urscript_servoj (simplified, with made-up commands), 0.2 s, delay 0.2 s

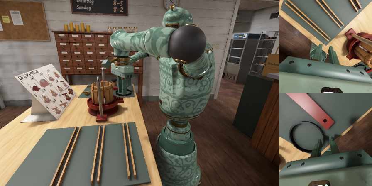R joints 120 81 -126 129 -124 91 -123, 358 -360 67, 0 0 -100, -59 -81 0, 26. L joints 131 55 -109 120 -105 106 -121, 416 242 228, 1 -1 -100, 53 -85 1, 22. Torso joints 298. Base. Camera 417 832 442, -13 -93 -36, -99 13 2
right: servoj([2.0914, 1.4189, -2.1917, 2.2506, -2.1659, 1.5903, -2.1491])
right: rq_move(195)
left: servoj([2.2834, 0.9627, -1.8998, 2.0858, -1.8270, 1.8571, -2.1086])
left: rq_move(204)
set_torso([0.298])
set_base([0.000, 0.000, 0.0000])

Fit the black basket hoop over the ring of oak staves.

right: servoj([2.0194, 1.3773, -2.2018, 2.2222, -2.1761, 1.5008, -2.0898])
left: servoj([2.2836, 0.9578, -1.9014, 2.0823, -1.8274, 1.8604, -2.1087])
set_base([0.000, 0.000, 0.0007])
